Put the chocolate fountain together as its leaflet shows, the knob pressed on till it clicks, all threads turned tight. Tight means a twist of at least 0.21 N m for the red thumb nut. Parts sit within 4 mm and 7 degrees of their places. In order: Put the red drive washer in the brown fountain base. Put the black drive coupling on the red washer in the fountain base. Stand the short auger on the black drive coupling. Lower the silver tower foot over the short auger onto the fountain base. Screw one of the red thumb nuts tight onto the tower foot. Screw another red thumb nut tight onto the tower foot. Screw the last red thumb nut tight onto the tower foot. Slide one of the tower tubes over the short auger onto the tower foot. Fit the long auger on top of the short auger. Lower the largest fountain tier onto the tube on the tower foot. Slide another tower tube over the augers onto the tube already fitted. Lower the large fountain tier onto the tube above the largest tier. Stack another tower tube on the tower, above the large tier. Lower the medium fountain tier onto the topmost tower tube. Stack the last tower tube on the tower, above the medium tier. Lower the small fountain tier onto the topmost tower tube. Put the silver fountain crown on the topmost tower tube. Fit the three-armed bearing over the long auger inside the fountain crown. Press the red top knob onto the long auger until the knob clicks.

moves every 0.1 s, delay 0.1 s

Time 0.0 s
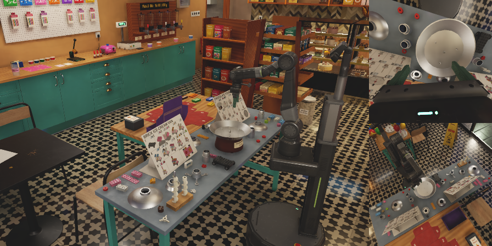C524 R592695771500600500470500405110e656603714

hold
R500497499
R500490499e500491500
R501482500e500482500
R501476500e501478500
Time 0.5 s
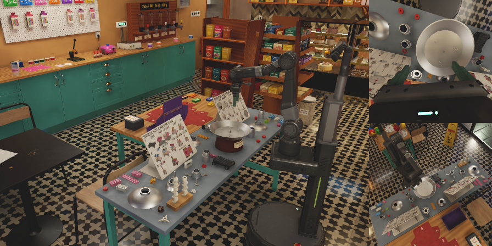C524 R591691771500600500470500405110e656599714

R501475499e501479499
R501477499e501479499
R501479499e500479500
R500479500e500479500
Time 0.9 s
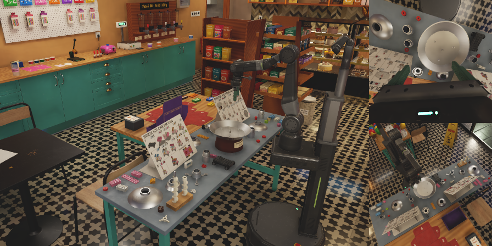C524 R592681771500600500470500405110e656590713

R500483500e498480501
R501491499e498485501
R501498499
hold
